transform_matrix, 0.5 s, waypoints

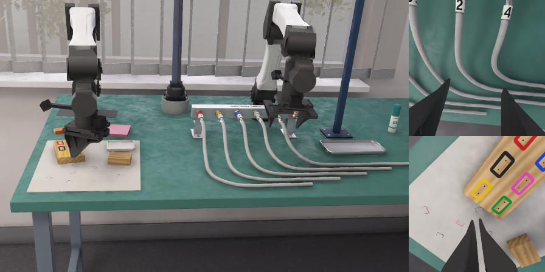R 463 -274 40, 1 2 -100, -93 38 0, 8. L 398 293 113, -4 0 -100, 1 100 0, 75. Camera 1618 -42 597, -91 9 -40, 7 100 6
right matrix: -0.380 -0.925 0.007 0.463 -0.925 0.380 0.023 -0.274 -0.024 0.002 -1.000 0.040; gripper: 0.008
left matrix: -0.999 0.006 -0.035 0.398 0.006 1.000 0.000 0.293 0.035 0.000 -0.999 0.113; gripper: 0.075

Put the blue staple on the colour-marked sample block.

right matrix: -0.373 -0.928 0.008 0.464 -0.928 0.373 0.019 -0.274 -0.021 -0.001 -1.000 0.038; gripper: 0.009
left matrix: -0.999 0.007 -0.036 0.398 0.007 1.000 0.000 0.293 0.036 0.000 -0.999 0.113
